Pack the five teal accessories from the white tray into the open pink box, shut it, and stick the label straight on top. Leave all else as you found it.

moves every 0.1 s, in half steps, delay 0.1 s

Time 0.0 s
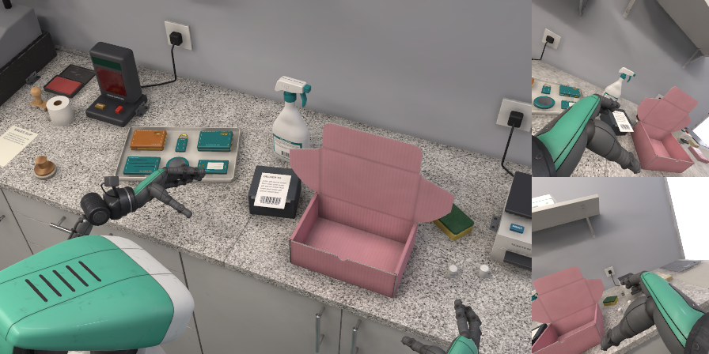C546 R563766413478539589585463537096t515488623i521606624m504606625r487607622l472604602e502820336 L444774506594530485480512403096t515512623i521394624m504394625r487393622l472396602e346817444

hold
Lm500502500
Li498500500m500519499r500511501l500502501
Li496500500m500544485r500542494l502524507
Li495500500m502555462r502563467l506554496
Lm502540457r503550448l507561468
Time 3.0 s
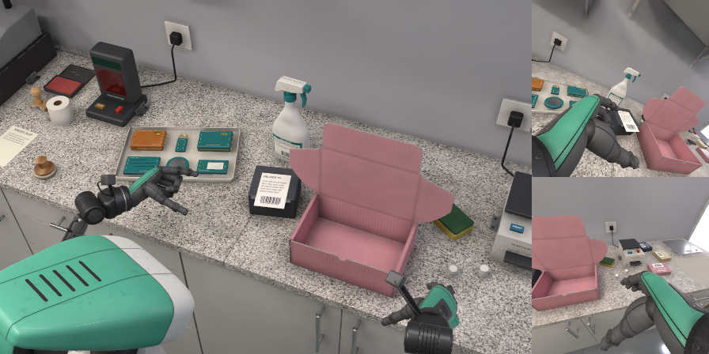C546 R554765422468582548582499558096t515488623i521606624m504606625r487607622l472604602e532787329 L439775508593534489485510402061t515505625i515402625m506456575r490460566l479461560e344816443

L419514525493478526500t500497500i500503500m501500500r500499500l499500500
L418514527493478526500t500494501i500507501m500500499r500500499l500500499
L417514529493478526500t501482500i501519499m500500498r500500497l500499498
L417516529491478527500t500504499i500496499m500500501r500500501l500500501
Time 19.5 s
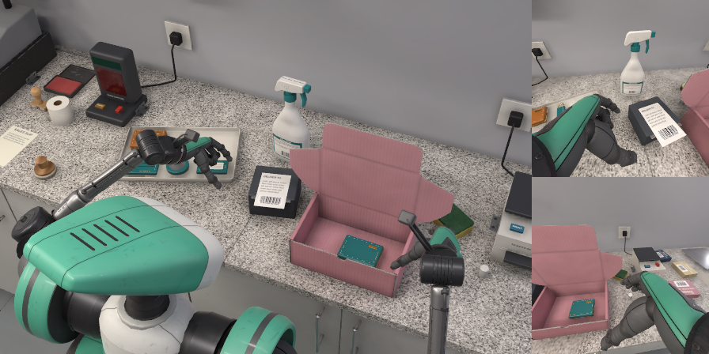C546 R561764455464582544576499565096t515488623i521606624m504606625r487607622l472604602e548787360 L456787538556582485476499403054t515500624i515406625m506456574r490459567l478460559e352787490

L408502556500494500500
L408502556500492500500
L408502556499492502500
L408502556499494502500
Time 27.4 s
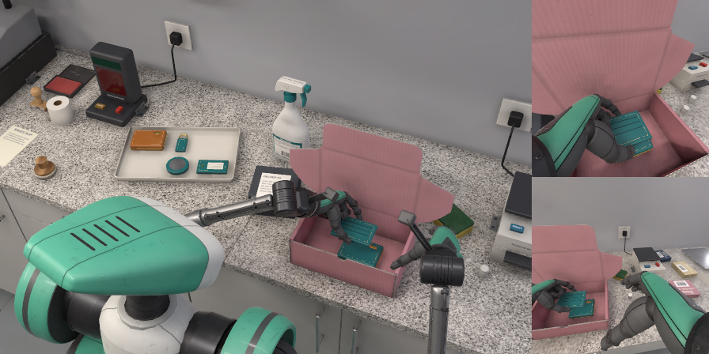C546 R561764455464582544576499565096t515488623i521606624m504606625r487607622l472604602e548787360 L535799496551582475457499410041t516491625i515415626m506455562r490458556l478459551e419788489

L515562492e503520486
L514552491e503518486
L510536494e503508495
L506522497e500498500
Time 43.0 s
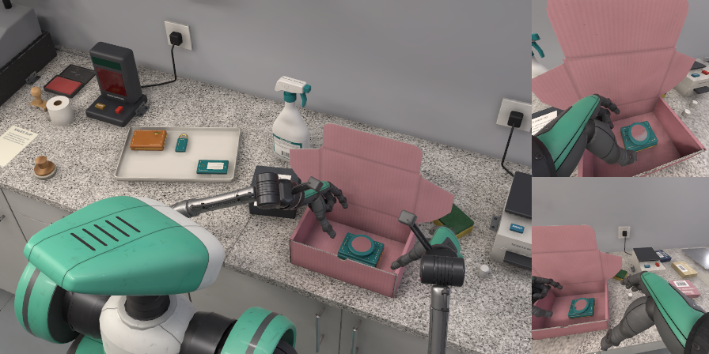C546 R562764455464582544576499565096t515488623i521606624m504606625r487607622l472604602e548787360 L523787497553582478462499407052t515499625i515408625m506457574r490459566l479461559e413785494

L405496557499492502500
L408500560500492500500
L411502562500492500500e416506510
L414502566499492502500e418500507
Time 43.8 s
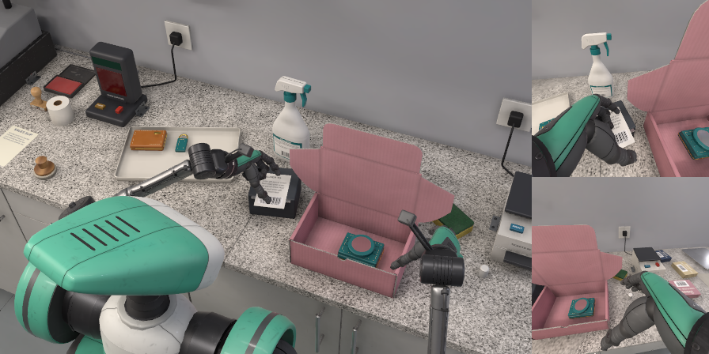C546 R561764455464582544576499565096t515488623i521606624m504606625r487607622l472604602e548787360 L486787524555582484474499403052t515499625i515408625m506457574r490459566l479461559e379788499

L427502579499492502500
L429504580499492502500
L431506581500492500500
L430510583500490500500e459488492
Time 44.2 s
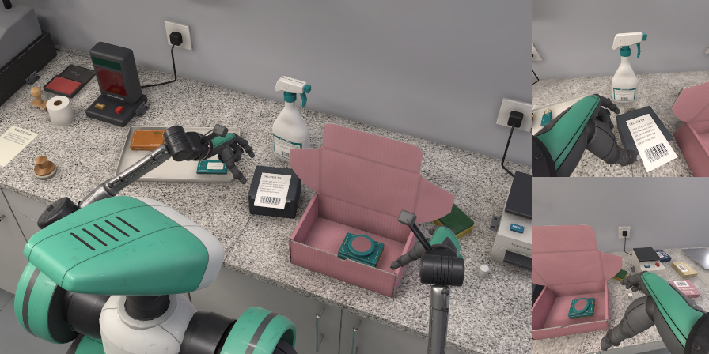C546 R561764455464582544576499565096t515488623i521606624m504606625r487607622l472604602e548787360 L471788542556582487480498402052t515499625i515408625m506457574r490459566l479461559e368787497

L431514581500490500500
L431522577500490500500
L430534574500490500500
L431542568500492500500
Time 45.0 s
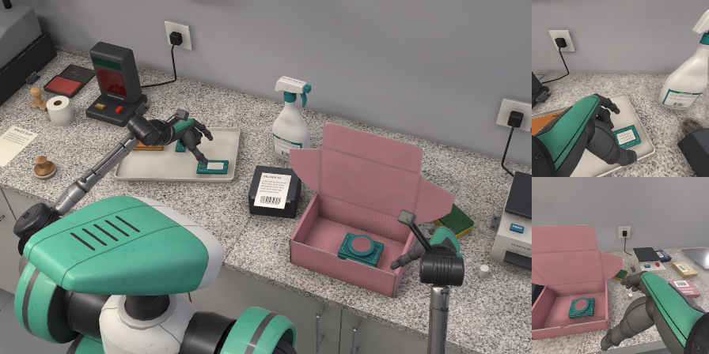C546 R561764455464582544576499565096t515488623i521606624m504606625r487607622l472604602e548787360 L444801571557582494492498400052t515499625i515407625m506457574r490459566l479461559e355786493

L490510506500498500500
hold
hold
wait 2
L504510500t500496500i500506500
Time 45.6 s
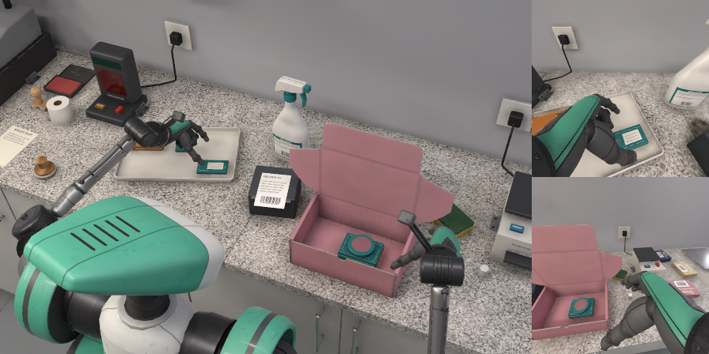C546 R561764455464582544576499565096t515488623i521606624m504606625r487607622l472604602e548787360 L442803573557582494492498400052t515499625i515407625m506457574r490459566l479461559e354787492

L509522500
L509528500t500496500i500506500
L509528500t500496500i500504500
L510528498t500496500
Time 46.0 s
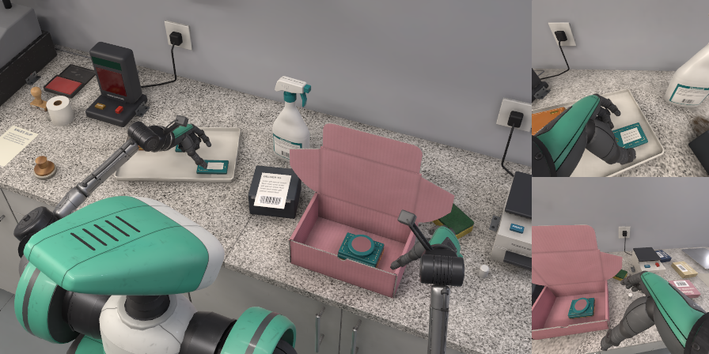C546 R561764455464582544576499565096t515488623i521606624m504606625r487607622l472604602e548787360 L443808573557582494492498400045t515495625i515414625m506457574r490459566l479461559e355788491

L508528497t500499500i500503500
L505530498500502500500t501495500i501507500m500500499r500500499l500499499
L504532500t500501500i500501500m500500501r500500501l500499500e499504497
L504532500t500499500i500497500
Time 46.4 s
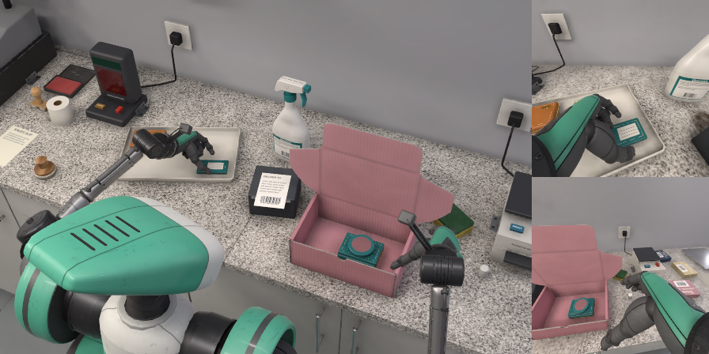C546 R561764455464582544576499565096t515488623i521606624m504606625r487607622l472604602e548787360 L445814572557582494491498400038t515491625i515420625m506457573r490459565l478461559e356791491

L500526500m500500501l501500501
L500516500
hold
L500508500
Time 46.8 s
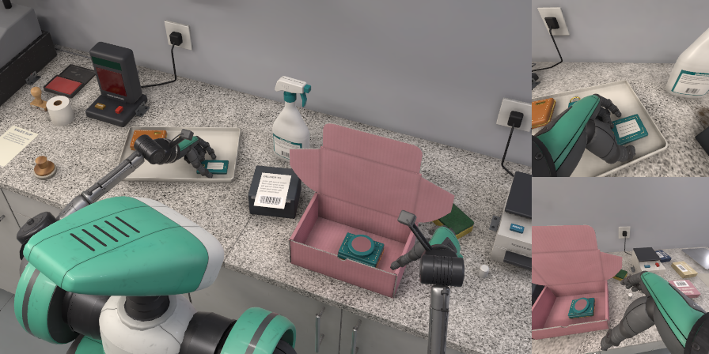C546 R561764455464582544576499565096t515488623i521606624m504606625r487607622l472604602e548787360 L445818572557582494491499400040t516491625i516417625m506457575r490459566l479461560e356791490

hold
Lt499497500i499503501
Lt499492500i499506500
Lt499488500i499505500
hold
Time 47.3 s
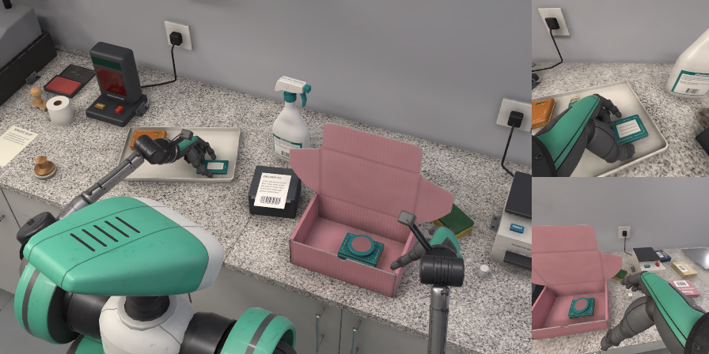C546 R561764455464582544576499565096t515488623i521606624m504606625r487607622l472604602e548787360 L445818573557582494492499400035t516487625i515418626m506457575r490459566l479461560e356791490

Lt499497500i500505500
Lt499497500
Lt499498499i500503500r500500499
Lt499492498i500508499m500500497r500500497l500500498
Lt499487497i500514498
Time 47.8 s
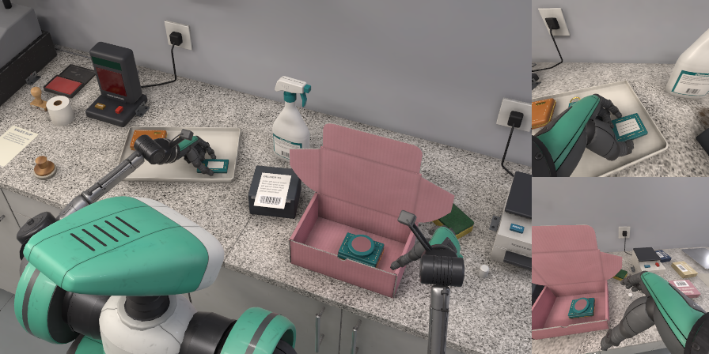C546 R561764455464582544576499565096t515488623i521606624m504606625r487607622l472604602e548787360 L445818573557582494492499400029t517482624i516419625m506457575r490459566l479461560e356791490

Li501515498m500500497r500500497l501500497
Lt500488498i501516498m500500497r500500497
Lt500488498m500500497r500500497l501500498
Lm500500497r500500497l500500498
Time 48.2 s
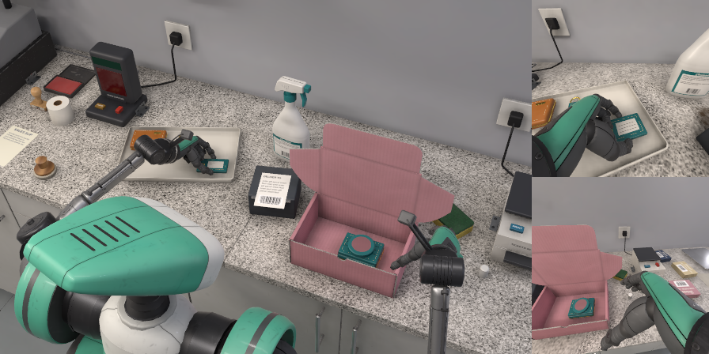C546 R561764455464582544576499565096t515488623i521606624m504606625r487607622l472604602e548787360 L445818573557582495492499400027t516480624i516420625m506457570r490460562l479461556e356791490

Lm500500497r500500497l500500498
hold
L502504496m500500497r500499497l500499498
L502486496
L505462496m500500497r500499498l500499498
L514430491500502500500
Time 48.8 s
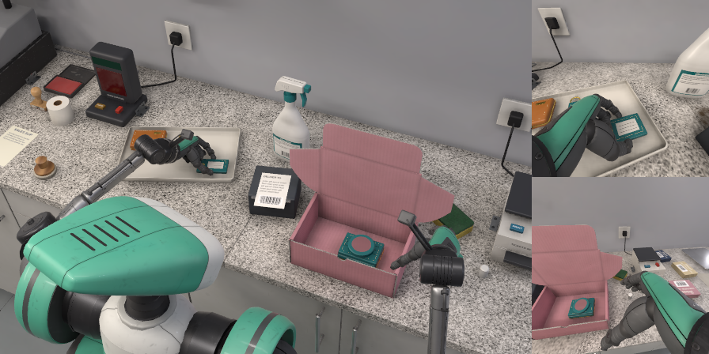C546 R561764455464582544576499565096t515488623i521606624m504606625r487607622l472604602e548787360 L445817572557582494492498400027t516481624i516421625m506456565r490459558l479460553e356791490

L525416479500504500500
L538410466500506500500t502486498m500499499r499499499l500499499
L547414457500508500500
L558428445500510500500
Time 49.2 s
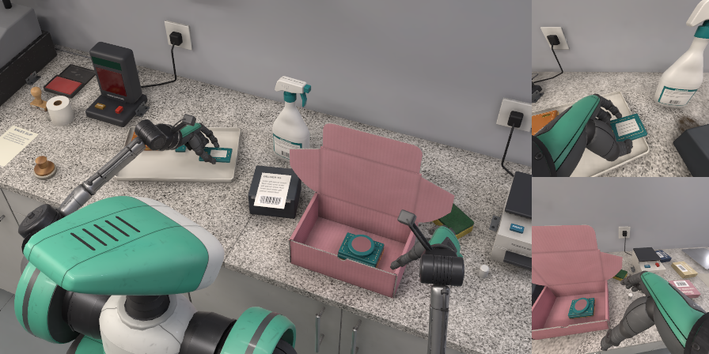C546 R561764455464582544576499565096t515488623i521606624m504606625r487607622l472604602e548787360 L450801568557582493489499401027t516481624i516421625m506456563r490458557l478459552e358787493

L563446431500510500500
L566464422498510499500e523494512
L569476416498510499500e524496510
L569486414500510500500
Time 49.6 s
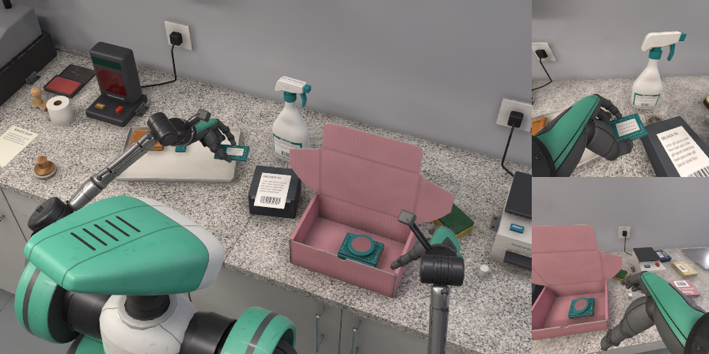C546 R561765455464582544576499565096t515488623i521606624m504606625r487607622l472604602e548787360 L463789554556582489482499402027t517481624i516421625m506456563r490458556l478458551e363785496

L569492414500510500500
L571498415500510500500
L576496420500510500500
L579496422500510500500
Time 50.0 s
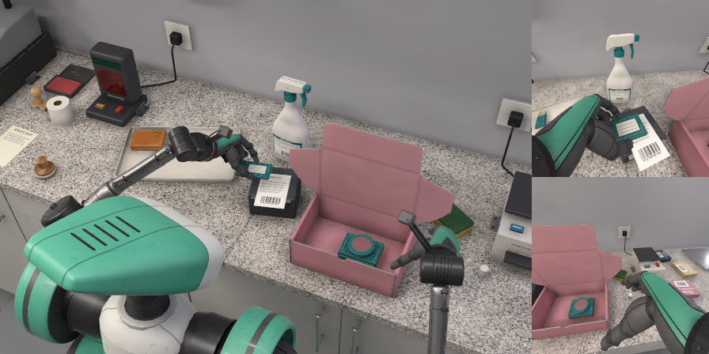C546 R561764455464582544576499565096t515488623i521606624m504606625r487607622l472604602e548787360 L478787535555582485476499403027t517481624i516421625m506456563r490458556l478458551e371787498

L582496425498508499500
L586498430498508499500e572498504
L589500434500508500500e576492501
L591498437500510500500e581492497
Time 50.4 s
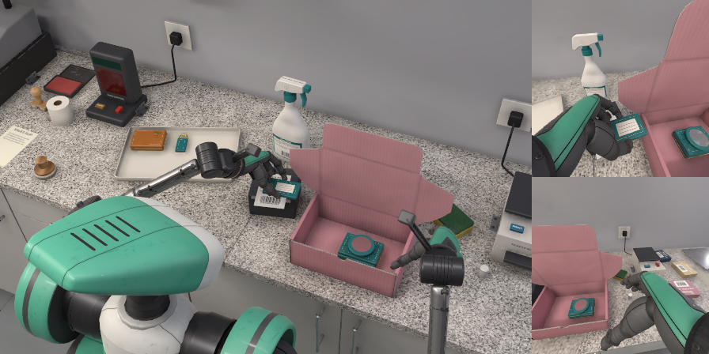C546 R561764455464582544576499565096t515488623i521606624m504606625r487607622l472604602e548787360 L495786519554582481469498405027t517481624i516421625m506456563r490458556l478458551e386788499

L592500440500510500500e582492493
L592506444500508500500
L595512448501508498500
L592520453501508498500
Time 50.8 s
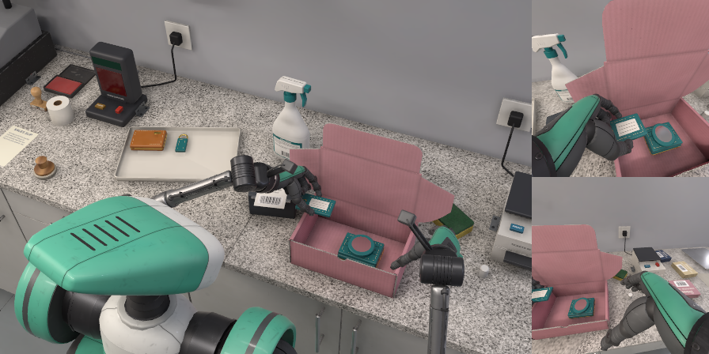C546 R561765455464582544576499565096t515488623i521606624m504606625r487607622l472604602e548787360 L515787506552582477463498407027t517481624i516421625m506456563r490458556l478458551e403786497

L584526460501508498500
L566526473501506498500
L544522485500504500500
L521512495
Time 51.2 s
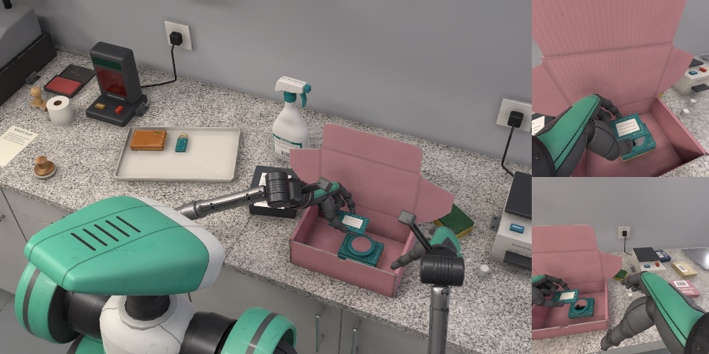C546 R562764455464582544576499565096t515488623i521606624m504606625r487607622l472604602e548787360 L533792497551582475458499409027t517481624i516421625m506456563r490458556l478458551e418785492

hold
L497500501
Le495496504
hold
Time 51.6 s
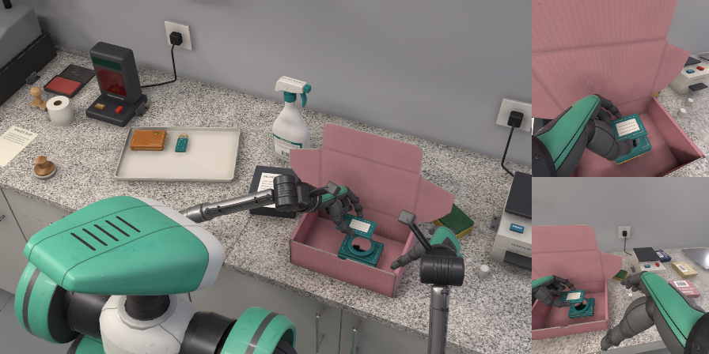C546 R561764455464582544576499565096t515488623i521606624m504606625r487607622l472604602e548787360 L535793496551582474457498410027t517481624i516421625m506456563r490458556l478458551e420785491

hold
L505520498
L512542495
L515554492
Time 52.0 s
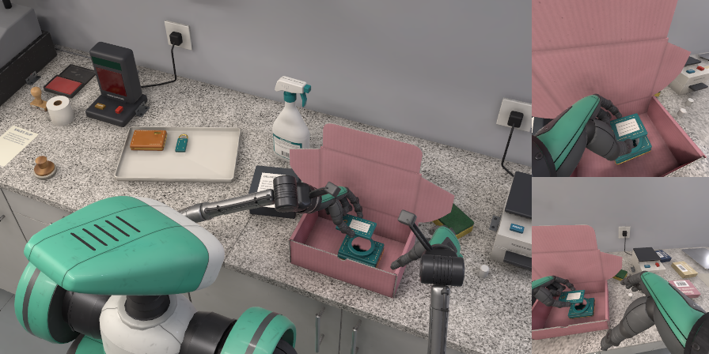C546 R561764455464582544576499565096t515488623i521606624m504606625r487607622l472604602e548787360 L536795496551582474457498410027t517481624i516421625m506456563r490458556l478458551e420785491

L515554492
L512544495
L507526495
hold
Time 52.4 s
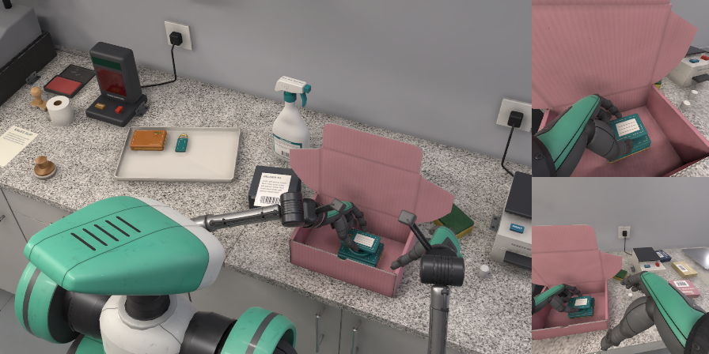C546 R562765455464582544576499565096t515488623i521606624m504606625r487607622l472604602e548787360 L539806494551582474457498410027t517481624i516421625m506456563r490458556l478458551e421790488

L501504498
L500504500
hold
Lt500490498i500510499r500499500
Lt500496500i500504500
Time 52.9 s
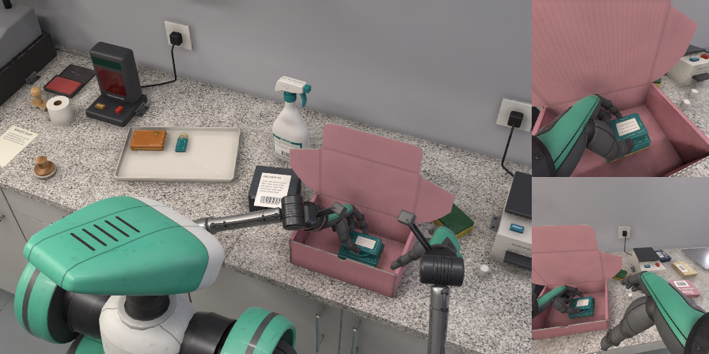C546 R561764455464582544576499565096t515488623i521606624m504606625r487607622l472604602e548787360 L539807494551582474457499410028t518481624i515421625m506456563r490457556l478458551e421790487

Lt500501500i500499500r500501500
Lt500501500i500499500r500501500
Lt500502500i500498500
Lt500502500i500498500
Lt499507500i500495500m500500502r500500501l500501501
Lt498509500i500496500m500501506r500502503
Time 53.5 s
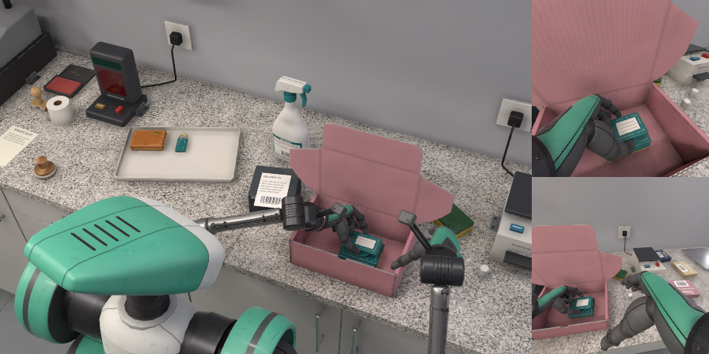C546 R561764455464582544576499565096t515488623i521606624m504606625r487607622l472604602e548787360 L539807494551582474457498410032t518484625i515418625m506456563r490458556l478458551e421790487

L500498500t498507500i500499500m500502507r500501506l501502505
Lt498502500m500501507l501501503
Lm500500505r500500503l501502504
Lm500499504r500500502l501501503
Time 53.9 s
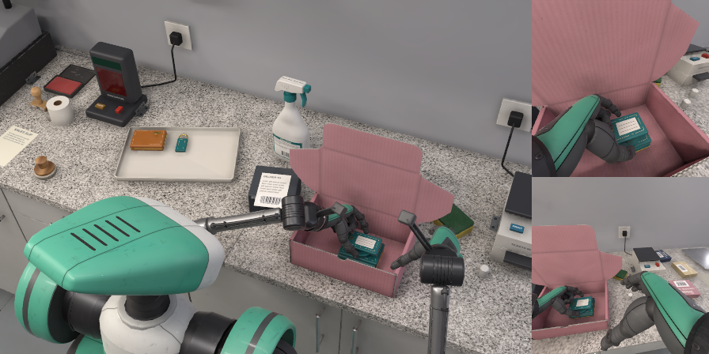C546 R561764455464582544576499565096t515488623i521606624m504606625r487607622l472604602e548787360 L539807494551582474457498410040t515491625i515416625m506457571r490460562l478460555e421790487

Lt500499500r500500502
Lr500500502l500500502
L498496499r500500502
L495484502r500500502l500500501
L491468504l500499501e494484511
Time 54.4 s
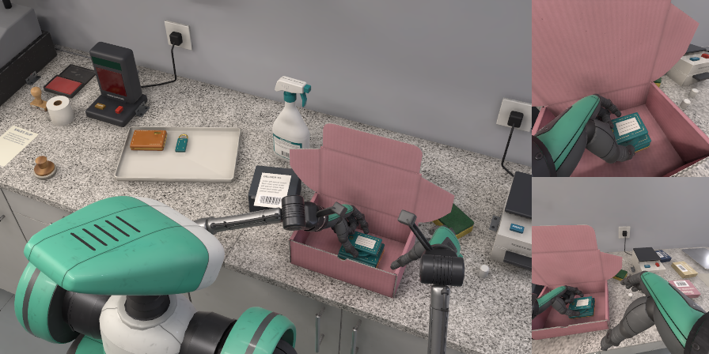C546 R561764455464582544576499565096t515488623i521606624m504606625r487607622l472604602e548787360 L539807494551582474457498410039t515490625i515416625m506456574r490460565l479462558e421790487

L484448505e493476517
L477432501
L471430491
L471436483
